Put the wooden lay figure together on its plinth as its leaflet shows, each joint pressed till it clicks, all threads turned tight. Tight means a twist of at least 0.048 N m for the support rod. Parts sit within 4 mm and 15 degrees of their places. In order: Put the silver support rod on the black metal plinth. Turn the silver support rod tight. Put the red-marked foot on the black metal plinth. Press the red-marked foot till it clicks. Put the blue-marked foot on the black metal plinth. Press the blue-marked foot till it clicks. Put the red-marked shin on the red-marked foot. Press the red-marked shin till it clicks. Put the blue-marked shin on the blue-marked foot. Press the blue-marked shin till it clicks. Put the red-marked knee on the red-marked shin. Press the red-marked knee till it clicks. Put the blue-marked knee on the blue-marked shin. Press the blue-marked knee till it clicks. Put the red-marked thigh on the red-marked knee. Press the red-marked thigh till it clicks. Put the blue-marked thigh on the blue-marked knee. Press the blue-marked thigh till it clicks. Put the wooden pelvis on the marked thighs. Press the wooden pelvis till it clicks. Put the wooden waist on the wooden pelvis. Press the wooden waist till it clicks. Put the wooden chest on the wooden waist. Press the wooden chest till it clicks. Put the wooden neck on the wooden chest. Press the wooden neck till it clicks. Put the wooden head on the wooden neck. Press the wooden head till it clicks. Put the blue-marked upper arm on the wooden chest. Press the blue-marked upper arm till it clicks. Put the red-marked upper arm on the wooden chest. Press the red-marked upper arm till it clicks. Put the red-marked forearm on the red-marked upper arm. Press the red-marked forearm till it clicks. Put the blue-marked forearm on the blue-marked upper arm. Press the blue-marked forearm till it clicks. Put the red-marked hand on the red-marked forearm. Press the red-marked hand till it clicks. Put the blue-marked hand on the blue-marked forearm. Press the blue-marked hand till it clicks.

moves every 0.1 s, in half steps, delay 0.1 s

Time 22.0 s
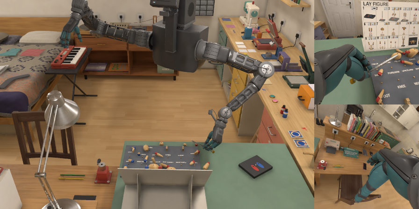C531 R377643658500600500448500414096t515488623i521606624m504606625r487607622e396649750 L571768574438579496492499600002t515463624i524446626m507445626r490457556e657683652

L604496454496492541500
L603496456494492540500t503485495r500499500
L602498458494490540500
L603500460494490540500
L602502462492492539500e484542500
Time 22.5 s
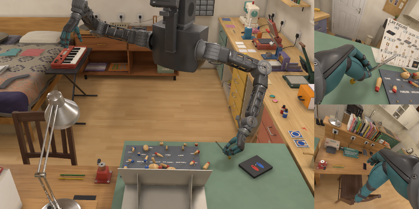C531 R377643658500600500448500414096t515488623i521606624m504606625r487607622e396649750 L597766563416552487484498599002t516463624i524446626m507445626r490457556e656688661

L605504466492492539500e481546490
L604506472492492539500e476548480
L605508475492490539500e472550471
L602514484493490537500e467554464
L598516496493490535500
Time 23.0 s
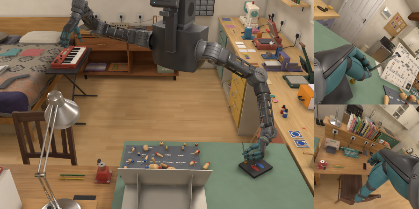C531 R377643658500600500448500414096t515488623i521606624m504606625r487607622e396649750 L623767555405520478477498597002t516463624i524446626m507445626r490457556e649701655

L586518510492492532500
L567520518495494527500
L543518521497496519500
L523510517497498510500
L509504509
